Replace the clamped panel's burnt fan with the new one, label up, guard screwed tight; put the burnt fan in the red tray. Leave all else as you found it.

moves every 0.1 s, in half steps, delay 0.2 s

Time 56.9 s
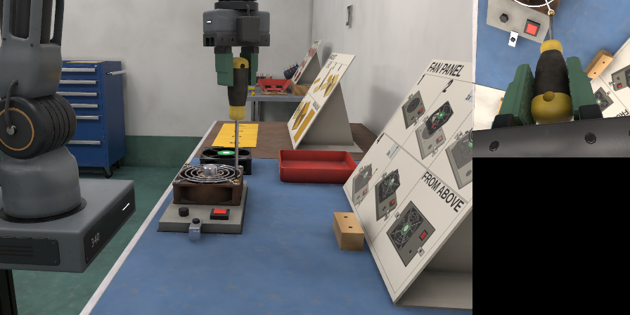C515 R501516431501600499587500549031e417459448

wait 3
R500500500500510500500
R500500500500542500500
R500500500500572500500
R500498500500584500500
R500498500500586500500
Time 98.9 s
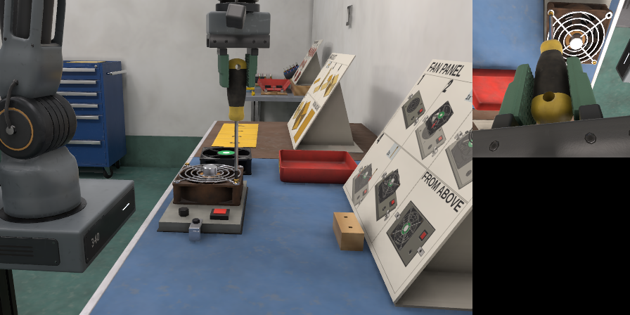C515 R501516430500600501401500483031e419459447

R500506500
hold
hold
hold
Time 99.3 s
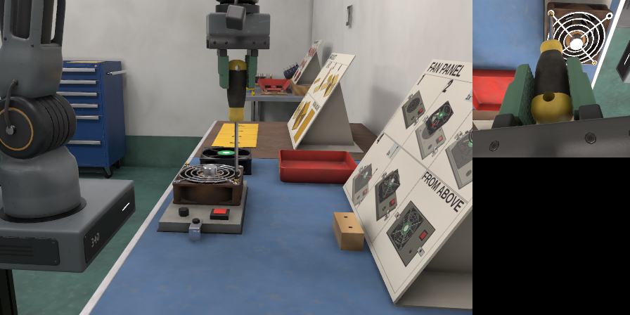C515 R501517430500600501401500483031e419459447

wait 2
R500506500
hold
R500508500
R500508500500484500500
R500508500500464500500
R500508500500450500500
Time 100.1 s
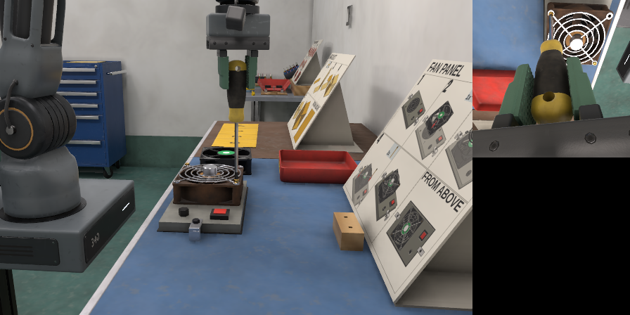C515 R501517430500600501401500483031e419459447

R500508500500446500500
R499508498500446500500
R499508498500446500500
R502508499501446502500
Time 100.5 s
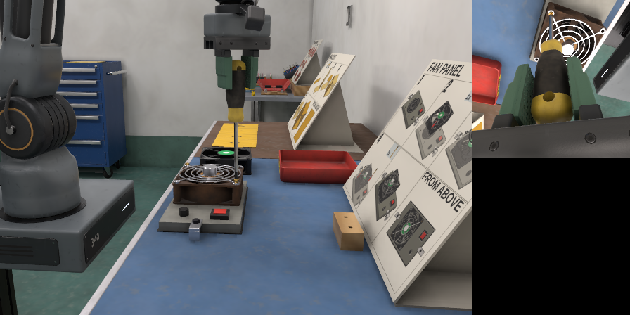C515 R501517430500600501412500453031e418459447

R503508501499444503500
R501508502498444501500
R500508500500446500500
R500508500500446500500
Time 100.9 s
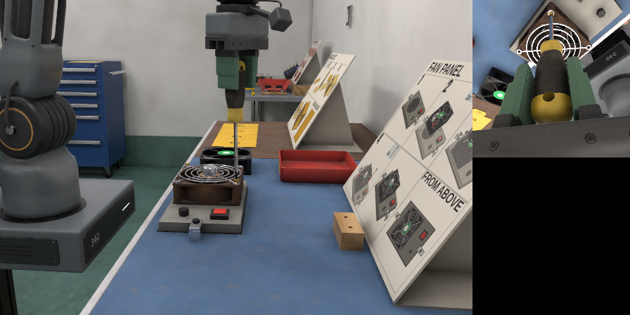C515 R501517430499600501437500422031e419459447

R500508500500446500500
R500508500500446500500
R499508498500446500500
R502508499501446502500
